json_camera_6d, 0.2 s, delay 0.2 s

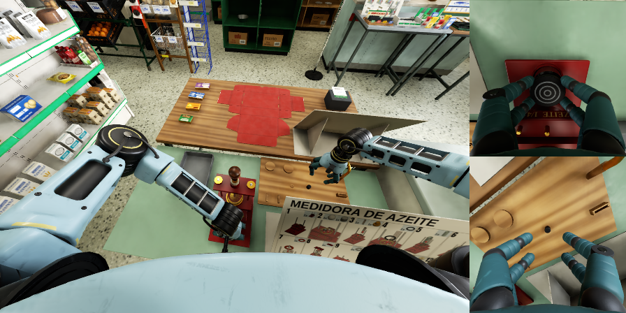R 364 75 660, 0 55 83, 78 53 -35, 44, tips 18 -30 131, 19 30 131, -19 30 131, -19 -30 131. L -20 288 603, 0 55 84, -99 -13 8, 37, tips 19 26 130, 19 -27 131, -19 -27 131, -19 27 131. Base. Camera 729, 0 -55 -84
{"right": {"position": [0.364, 0.075, 0.660], "rotation": [0.631, -0.648, 0.426, 0.776, 0.526, -0.348], "gripper": 0.044, "thumb": [0.018, -0.030, 0.131], "index": [0.019, 0.030, 0.131], "middle": [-0.019, 0.030, 0.131], "ring": [-0.019, -0.030, 0.131]}, "left": {"position": [-0.020, 0.288, 0.603], "rotation": [-0.153, 0.826, -0.543, -0.988, -0.130, 0.081], "gripper": 0.037, "thumb": [0.019, 0.026, 0.130], "index": [0.019, -0.027, 0.131], "middle": [-0.019, -0.027, 0.131], "ring": [-0.019, 0.027, 0.131]}, "base": [0.000, 0.000, 0.000]}

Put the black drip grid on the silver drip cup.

{"right": {"position": [0.364, 0.075, 0.660], "rotation": [0.631, -0.649, 0.426, 0.776, 0.526, -0.349], "gripper": 0.044, "thumb": [0.018, -0.030, 0.131], "index": [0.019, 0.030, 0.132], "middle": [-0.019, 0.030, 0.131], "ring": [-0.019, -0.030, 0.131]}, "left": {"position": [-0.019, 0.290, 0.607], "rotation": [-0.153, 0.826, -0.543, -0.988, -0.130, 0.082], "gripper": 0.022, "thumb": [0.019, 0.018, 0.129], "index": [0.020, -0.012, 0.127], "middle": [-0.018, -0.013, 0.127], "ring": [-0.018, 0.012, 0.126]}, "base": [0.000, 0.000, 0.000]}
